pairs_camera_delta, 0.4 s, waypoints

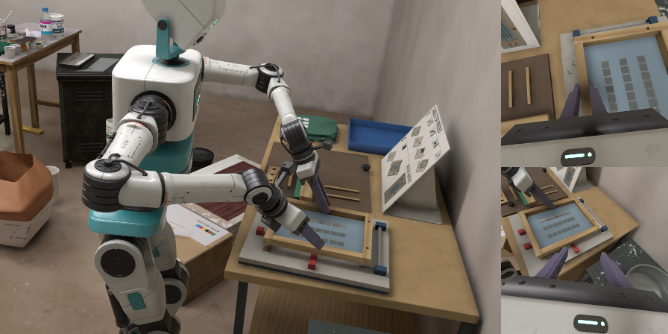R 134 164 1333, 48 47 74, 63 40 -67, 80. L 229 122 1673, 40 86 31, -22 42 -88, 21. Base. Camera 1719, 9 -89 -45

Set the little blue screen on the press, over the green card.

R: position x=+0 y=+0 z=+1 rotation rx=-0.1 ry=+0.1 rz=+0.3 grip=+1 | L: position x=-2 y=+16 z=+9 rotation rx=-0.2 ry=-0.6 rz=-0.3 grip=-21 | base forward=+0 left=+0 turn_left=+0.0
